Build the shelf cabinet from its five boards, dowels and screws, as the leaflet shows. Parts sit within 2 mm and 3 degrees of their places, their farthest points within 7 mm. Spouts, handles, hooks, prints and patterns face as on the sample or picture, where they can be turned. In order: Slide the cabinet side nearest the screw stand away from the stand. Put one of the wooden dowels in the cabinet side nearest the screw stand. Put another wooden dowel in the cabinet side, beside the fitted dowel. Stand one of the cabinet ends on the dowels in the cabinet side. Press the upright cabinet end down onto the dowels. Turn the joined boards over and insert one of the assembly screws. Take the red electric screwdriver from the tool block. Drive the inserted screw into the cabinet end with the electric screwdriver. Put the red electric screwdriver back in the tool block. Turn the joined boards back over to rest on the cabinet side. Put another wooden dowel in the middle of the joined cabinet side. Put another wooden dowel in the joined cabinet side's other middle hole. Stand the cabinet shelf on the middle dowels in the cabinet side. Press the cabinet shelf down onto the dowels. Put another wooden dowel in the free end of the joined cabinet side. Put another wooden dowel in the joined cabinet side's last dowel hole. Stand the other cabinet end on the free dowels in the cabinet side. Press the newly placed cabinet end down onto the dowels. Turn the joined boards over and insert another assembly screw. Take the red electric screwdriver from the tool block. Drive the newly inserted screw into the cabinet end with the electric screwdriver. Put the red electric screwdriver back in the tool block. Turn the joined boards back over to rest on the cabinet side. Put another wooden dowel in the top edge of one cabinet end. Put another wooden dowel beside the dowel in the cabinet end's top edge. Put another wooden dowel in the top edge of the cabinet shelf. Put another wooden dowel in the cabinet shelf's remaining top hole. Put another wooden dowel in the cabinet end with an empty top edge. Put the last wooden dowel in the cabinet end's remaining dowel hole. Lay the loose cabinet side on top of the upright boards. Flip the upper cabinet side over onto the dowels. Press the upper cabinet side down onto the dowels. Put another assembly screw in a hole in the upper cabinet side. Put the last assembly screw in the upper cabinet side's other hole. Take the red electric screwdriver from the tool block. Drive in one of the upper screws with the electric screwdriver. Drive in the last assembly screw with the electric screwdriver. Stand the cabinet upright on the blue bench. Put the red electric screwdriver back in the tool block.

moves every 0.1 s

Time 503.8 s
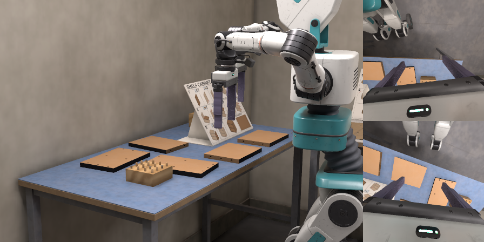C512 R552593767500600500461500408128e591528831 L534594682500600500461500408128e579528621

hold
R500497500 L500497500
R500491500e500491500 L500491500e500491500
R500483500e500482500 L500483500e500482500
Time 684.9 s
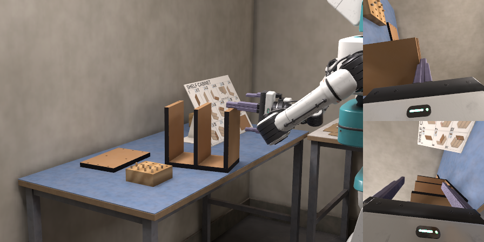C512 R563603778406500534500600501128e662565809 L542590751407494536505400497000e570594660

R497502502
hold
hold
L499518499e500500498
L499507499e497496499
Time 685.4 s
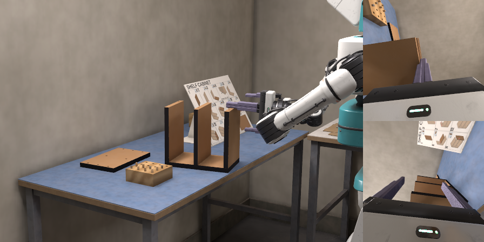C512 R563604779406500534500600501128e662565809 L542590751407497536503400499000e569593660

L499493499e495494501
R499500499499500499460 L499479498499500498500
R497497493497501496460 L498474492498500495500
R494495486493502491460 L496483483495500489500
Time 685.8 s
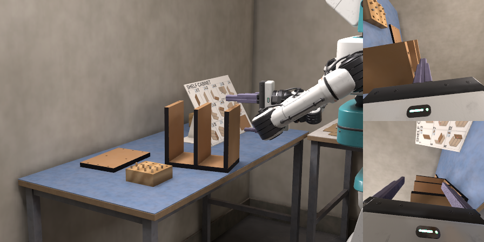C512 R562603777407506535505600497128e661565809 L541583748407506536495400503000e567590660

R490493475488503484500 L493491471492501483500
R488491466484503478500 L492496462490501477500
R489491461483503476500 L492497458488501475500
R490491462483504477500 L493497458488501475500e483481482
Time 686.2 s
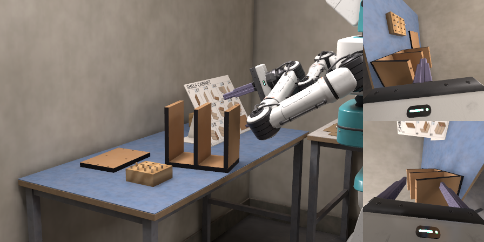C512 R556599762416543534535590473104e649557806 L538581731416543534462410519000e562587652

R493493468486503480460 L495497467490501480500e469451477
R495496476490502485460 L496498474492500485500e469442475
R497497481492503488460 L497500476493499486500e482460479
R497496482492503488460 L498500478494500487500e491477482
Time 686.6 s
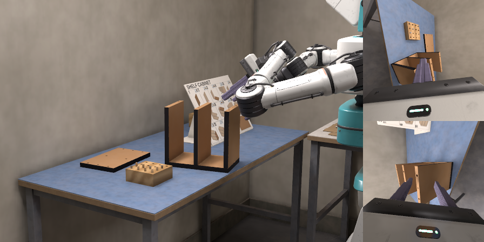C512 R554596752428563529550576459075e637550799 L536579721427563529444422528000e551568642

R495494479491503487460 L497498476493501485500e492479478
R493491470489505481466 L496497465490501479500e492470470
R492487461486507475500 L496495455488502474500e494463463
R492485456485508473500 L497494451488502471500e498461461
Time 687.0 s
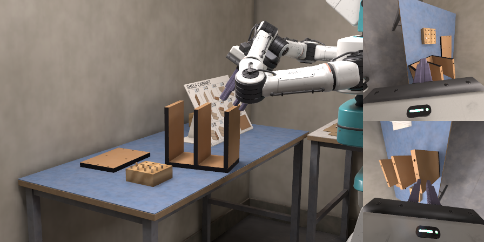C512 R551591737457588519567546441019e624544788 L534577703455587517422452540000e547555629

R493485457486509474500 L498492453488502471500
R494485461487508476500 L499492458489503474500
R495488466488507478500 L500494462491503477500
R495489474491506484500e486484457 L499494470493501482500e504465479
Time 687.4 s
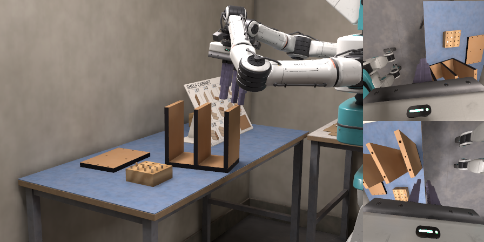C512 R548584720493600504569508428019e611538765 L533574685492600504413491548000e548545618

R497492481494504489500e493482468 L499495478495501488500e505469485
R498495491497503495500 L500496489497500494500
hold
hold
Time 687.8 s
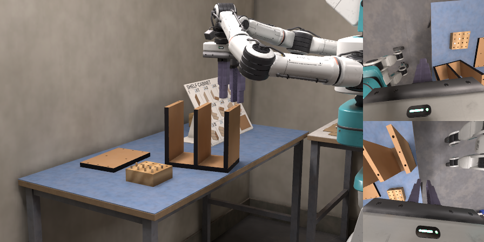C512 R548583716500600500567500426019e609533755 L533573680500600500412500548000e549537614

R499500501500500500500 L501501500
R500500500
hold
hold
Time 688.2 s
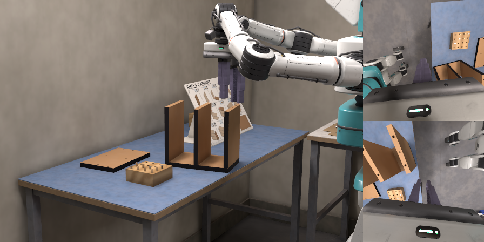C512 R548582716500600500567500426019e609533755 L533573680500600500412500548000e549537614

B504500493
B512500481
R499501502 L499501502 B520499466
B527499453
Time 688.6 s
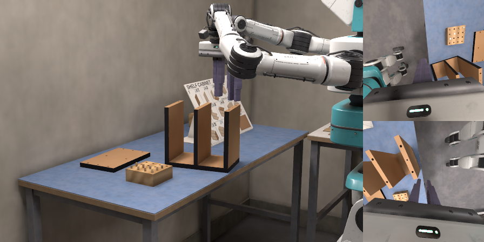C512 R545582728500600500561500421019e609533761 L528573693499600500416499555000e542537623

R500501503 B534498443
L500500501500501500500 B538498435
B541498430
B542497429
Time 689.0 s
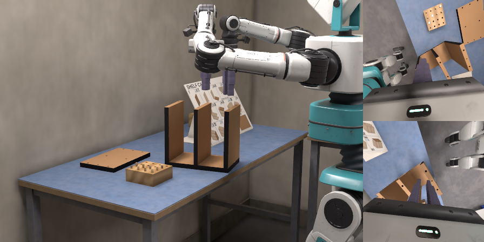C512 R544583762500600500544500410019e613533780 L520573731500600500430499571000e520537657

B540497431
B537497436
B533498444
B526499454
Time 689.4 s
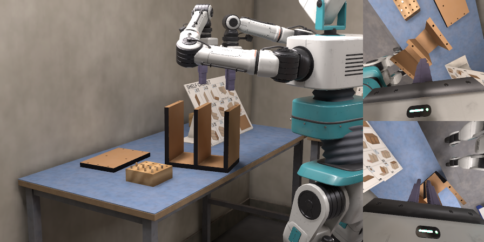C512 R548583790500600500528500404019e621533798 L519573764500600500443500582000e505537697

B519500467
R500499498 B511500481
L500499498
R499499498
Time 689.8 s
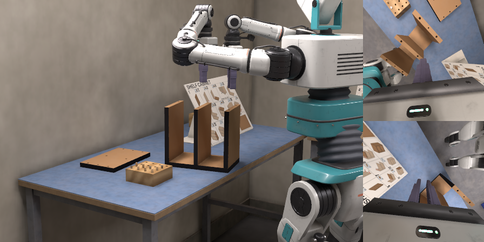C512 R551583800500600500522500402019e624533803 L520573776500600500449500586000e502537710

L500499498
hold
hold
hold
